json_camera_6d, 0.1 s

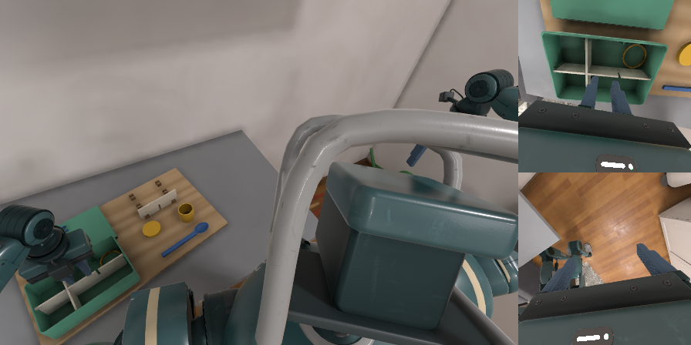R 452 -37 695, -9 67 74, 97 -12 22, 110. L -406 228 592, -8 68 73, 81 -38 44, 24. Base. Camera 725, 9 -67 -74
{"right": {"position": [0.452, -0.037, 0.695], "rotation": [-0.237, -0.732, 0.639, 0.968, -0.120, 0.221], "gripper": 0.110}, "left": {"position": [-0.406, 0.228, 0.592], "rotation": [-0.579, -0.630, 0.517, 0.811, -0.382, 0.443], "gripper": 0.024}, "base": [0.000, 0.000, 0.000]}

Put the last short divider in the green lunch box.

{"right": {"position": [0.452, -0.037, 0.695], "rotation": [-0.237, -0.731, 0.640, 0.968, -0.120, 0.221], "gripper": 0.110}, "left": {"position": [-0.389, 0.194, 0.622], "rotation": [-0.341, -0.709, 0.617, 0.936, -0.198, 0.290], "gripper": 0.024}, "base": [0.000, 0.000, 0.000]}
